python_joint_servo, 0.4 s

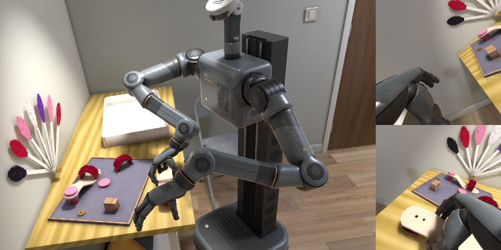R joints 77 33 -103 127 26 -90 158, 427 71 60, 16 34 -93, 88 -47 -2, 49, tips 17 11 124, 26 75 125, 6 78 124, -13 42 57. L joints -2 51 -7 129 28 -61 25, 551 299 139, 28 5 -96, -94 20 -26, 96, tips 17 13 122, 29 -106 123, 6 -107 125, -18 -107 121. Torso joints 632. Base. Camera 737 921 815, -39 -77 -50, -87 49 -8
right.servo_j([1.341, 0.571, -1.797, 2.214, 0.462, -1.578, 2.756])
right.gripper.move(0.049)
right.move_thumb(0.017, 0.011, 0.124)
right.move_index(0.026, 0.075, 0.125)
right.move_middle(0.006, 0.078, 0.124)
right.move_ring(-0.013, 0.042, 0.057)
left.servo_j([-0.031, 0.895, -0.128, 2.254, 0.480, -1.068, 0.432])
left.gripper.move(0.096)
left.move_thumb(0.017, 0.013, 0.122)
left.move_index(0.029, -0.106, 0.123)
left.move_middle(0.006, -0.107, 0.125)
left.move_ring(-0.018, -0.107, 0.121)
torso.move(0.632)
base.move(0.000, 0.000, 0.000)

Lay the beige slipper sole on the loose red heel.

right.servo_j([1.292, 0.567, -1.778, 2.198, 0.430, -1.590, 2.726])
right.gripper.move(0.035)
right.move_thumb(0.019, 0.037, 0.120)
right.move_index(0.025, 0.062, 0.122)
right.move_middle(0.006, 0.067, 0.121)
right.move_ring(-0.013, 0.041, 0.058)
left.move_index(0.029, -0.106, 0.124)
